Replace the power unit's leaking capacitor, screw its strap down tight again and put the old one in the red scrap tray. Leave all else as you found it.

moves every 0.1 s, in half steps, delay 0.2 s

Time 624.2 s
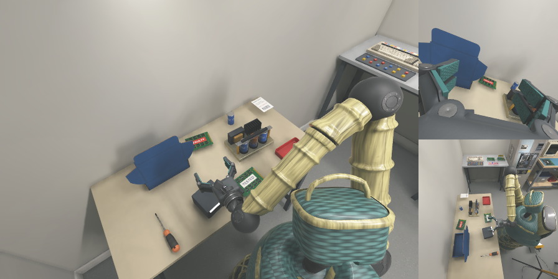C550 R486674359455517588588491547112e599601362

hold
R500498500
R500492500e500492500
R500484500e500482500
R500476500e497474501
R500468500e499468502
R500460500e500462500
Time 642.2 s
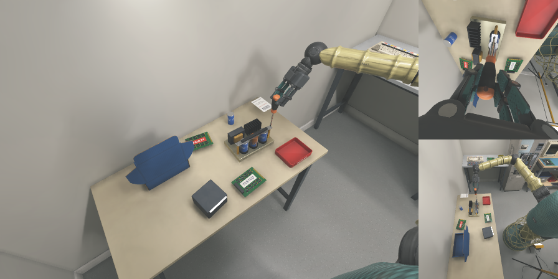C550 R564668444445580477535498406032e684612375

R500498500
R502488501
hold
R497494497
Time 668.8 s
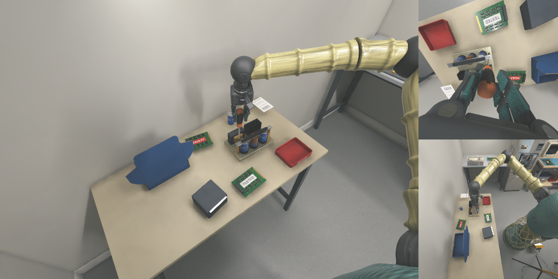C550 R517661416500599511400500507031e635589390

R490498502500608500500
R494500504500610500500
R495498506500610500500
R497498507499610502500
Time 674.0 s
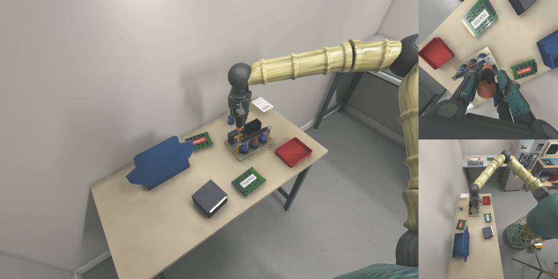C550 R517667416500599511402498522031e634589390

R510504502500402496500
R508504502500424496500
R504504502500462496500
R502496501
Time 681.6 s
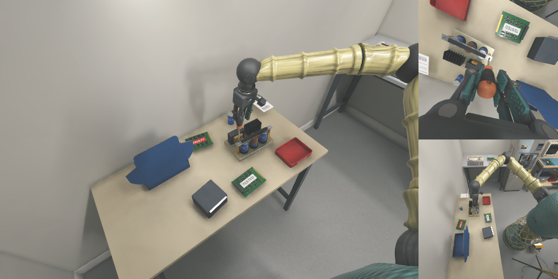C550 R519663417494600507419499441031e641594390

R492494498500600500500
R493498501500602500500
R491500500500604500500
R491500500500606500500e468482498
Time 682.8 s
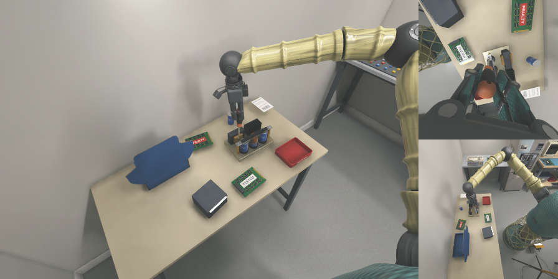C550 R515660418510599498515500599031e623578387

R505498504500614500500
R505498503500610500500
R507498499500610500500
R507498499500610500500
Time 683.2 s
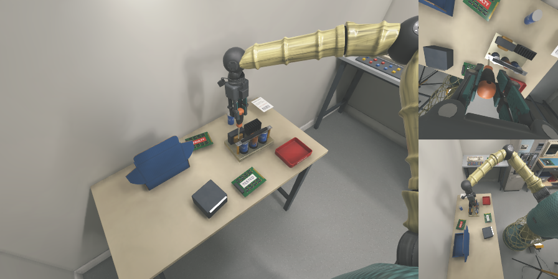C550 R516660420505599491585500552031e623574385

R508498497498610499500
R507498494498610499500
R505498494500608500500
R505498494500600500500
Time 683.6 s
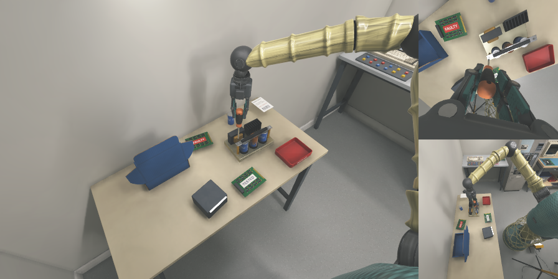C550 R518660420497599490596500472031e626568381

R503498495500564500500
R501498498500524500500
hold
hold
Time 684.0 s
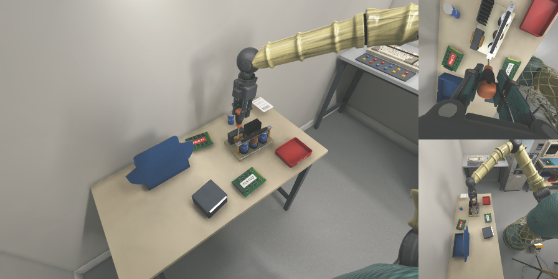C550 R519660419490599495557501418031e626559375

R501516498498502499500
R499532497498504499500
R499534497500504500500
R500524500
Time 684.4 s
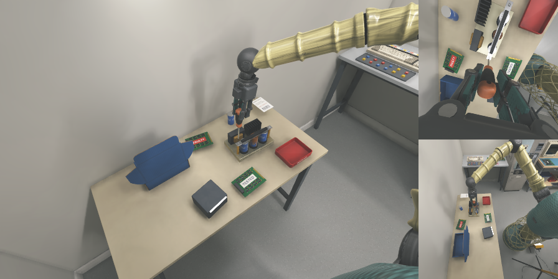C550 R520661419491599494554500416031e626559375

R503512499
R501506498
hold
hold
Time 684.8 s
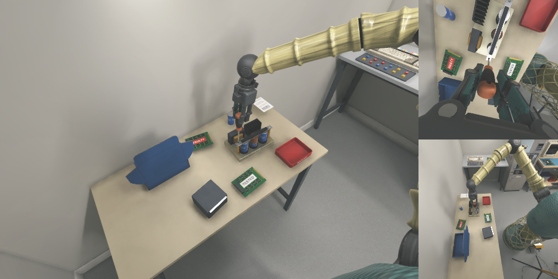C550 R520666419490599494553500415031e625561376

R498506504500454500500
R496506505500410500500
R493506506500394500500
R494506504500392500500
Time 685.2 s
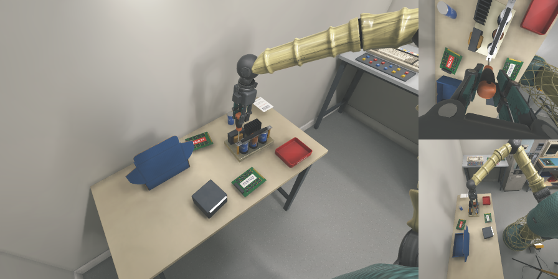C550 R519666419491599494563500423031e625563377

R493506501502392501500
R492506498502392501500
R493506497499392502500
R495506497499392502500
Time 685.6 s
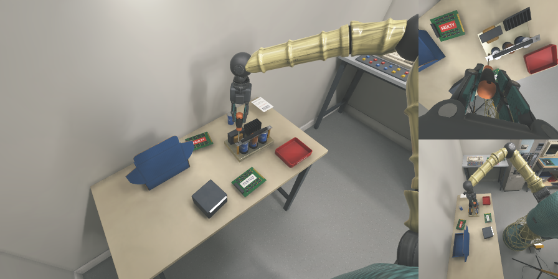C550 R518666420499599489600500492031e624572383

R495506496499392502500
R494506493500392500500
R494506493500392500500
R497506492500392500500
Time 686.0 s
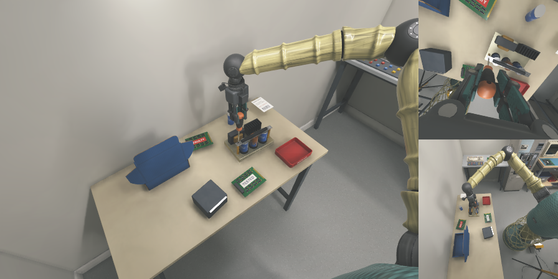C550 R516666420507599492575500566031e622577387

R502506492497392501500
R503504493497392501500
R503504493498392499500
R503504493498392499500
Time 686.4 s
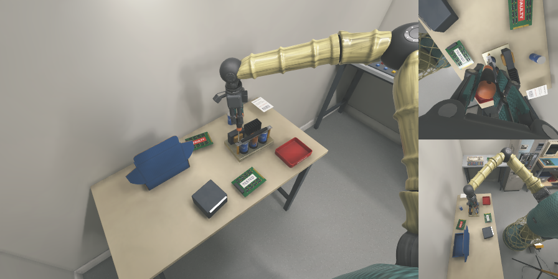C550 R515666418510599500504499600031e622581388

R505504494498392499500
R508504493498392499500
R509504495498394499500
R510504498498396499500
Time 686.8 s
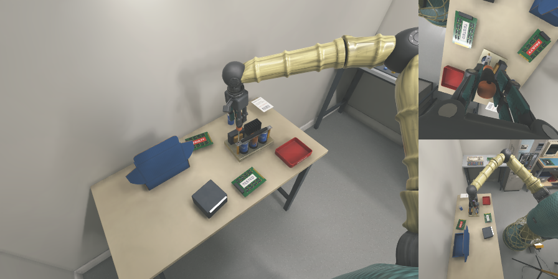C550 R516666417507599508430499572031e627585389

R509504500499398497500
R509504500500398496500
R510504502500400496500
R510504502500402496500
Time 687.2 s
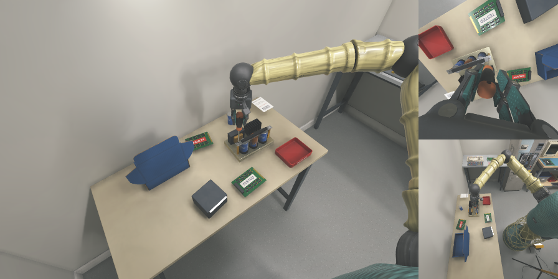C550 R517666416499599511400499501031e635590390

R508504502500426496500
R505504503500466496500
R502494501e497504503
R501482498
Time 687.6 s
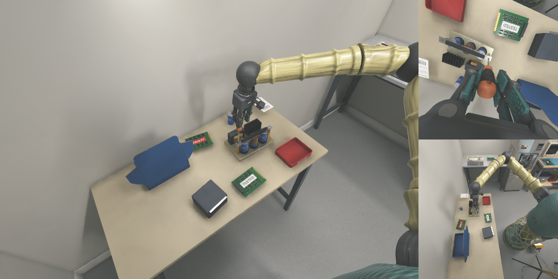C550 R519666416492599508421498439031e641595390

R498472499502524496500
R495468496501564498500
R492474494500590500500
R491484496502598501500
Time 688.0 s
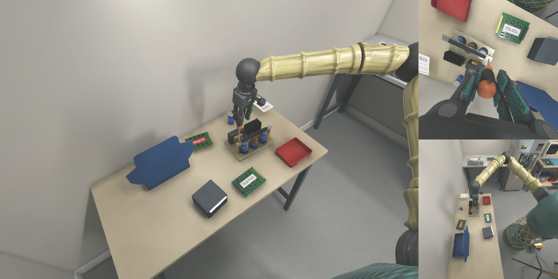C550 R519663417494600508419500442031e640594390

R492496498501600498500
R491500500500602500500
R491500500500604500500
R492498503500606500500
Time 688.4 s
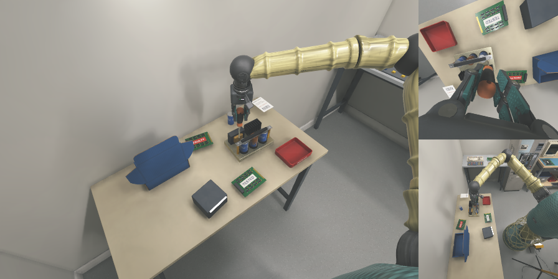C550 R518660416502599510400501510031e634586389

R492496503500608500500
R494500504500608500500e470486497
R495500506500610500500
R497500507500612500500
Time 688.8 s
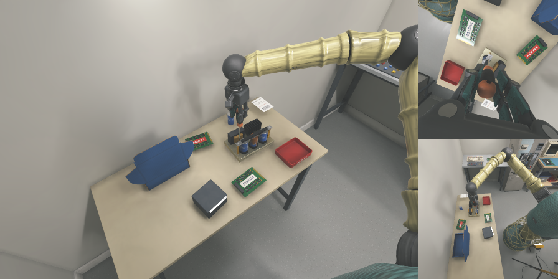C550 R516660417509599506438501578031e627581388

R499498506500614500500
R502498505500614500500
R502498505500614500500
R504498506500614500500
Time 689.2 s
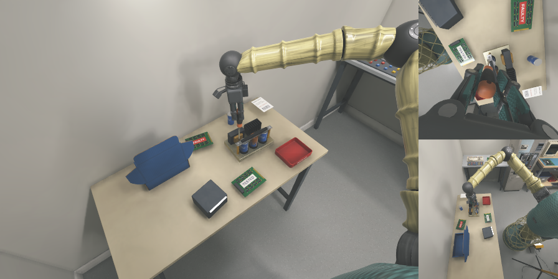C550 R515660419510599497518501598031e622578387

R505498504498612499500
R505498503498612499500
R507500499500610500500
R508498497501610498500
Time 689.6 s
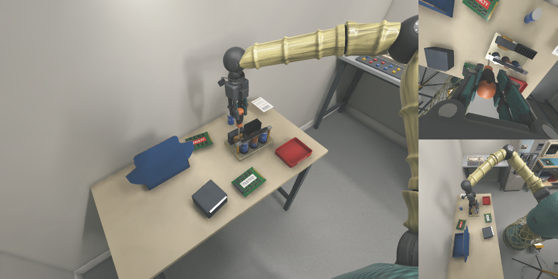C550 R516660420505599490586501551031e623573384

R508498497499610497500
R506498496500610500500
R505498494500608500500
R506498492500598500500
